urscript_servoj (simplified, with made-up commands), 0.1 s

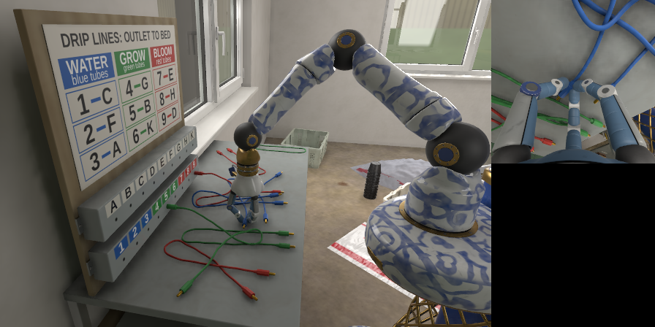R joints 62 53 44 103 -50 46 -162, 464 -231 14, 0 0 -100, -98 17 0, 5, tips 0 -16 145, 5 5 144, -5 6 142. Torso joints 513. Base. Camera 608 530 529, -16 -90 -40, -98 18 0
servoj([1.0859, 0.9239, 0.7655, 1.8037, -0.8784, 0.7951, -2.8256])
rq_move(246)
set_thumb([0.000, -0.016, 0.145])
set_index([0.005, 0.005, 0.144])
set_middle([-0.005, 0.006, 0.142])
set_torso([0.513])
set_base([0.000, 0.000, 0.0000])

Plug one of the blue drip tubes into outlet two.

servoj([1.0953, 0.9048, 0.7833, 1.8031, -0.8577, 0.8175, -2.8387])
rq_move(247)
set_thumb([0.000, 0.000, 0.136])
set_index([-0.013, -0.007, 0.130])
set_middle([0.008, -0.005, 0.132])
set_base([0.000, 0.000, 0.0002])
